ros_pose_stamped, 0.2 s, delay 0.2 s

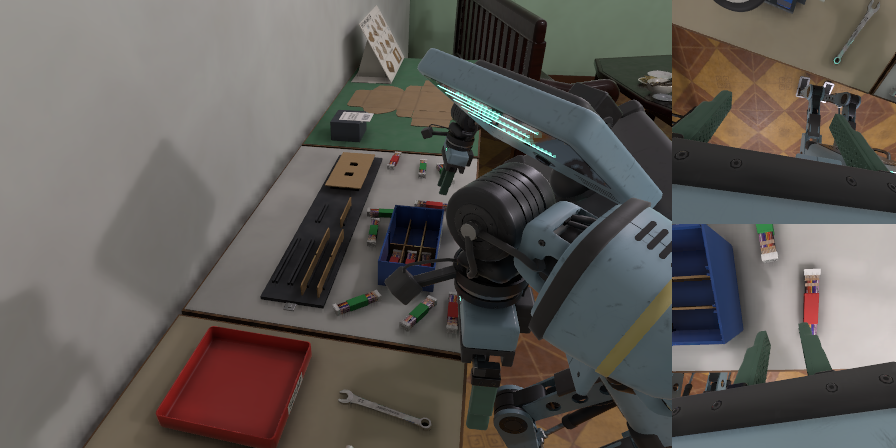R 316 -468 96, 23 2 -97, 8 -100 0, 33. L 314 357 330, 0 0 -100, 0 -100 0, 110. Base. Camera 387 749 781, 15 -82 -55, -99 -16 -4
right_pose: {position: {x: 0.3162, y: -0.4682, z: 0.0963}, orientation: {x: -0.993, y: -0.039, z: -0.115, w: 0.007}}
right_gripper: {position: 0.0332}
left_pose: {position: {x: 0.3138, y: 0.3575, z: 0.3302}, orientation: {x: 1.000, y: 0.001, z: 0.000, w: 0.000}}
left_gripper: {position: 0.1100}
base: {forward: 0.0000, left: 0.0000, turn_left: 0.000}

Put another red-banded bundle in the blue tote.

right_pose: {position: {x: 0.3003, y: -0.4993, z: 0.0912}, orientation: {x: -0.990, y: 0.057, z: -0.132, w: -0.007}}
left_pose: {position: {x: 0.3138, y: 0.3574, z: 0.3302}, orientation: {x: 1.000, y: 0.001, z: 0.000, w: 0.000}}
base: {forward: 0.0000, left: -0.0002, turn_left: 0.000}
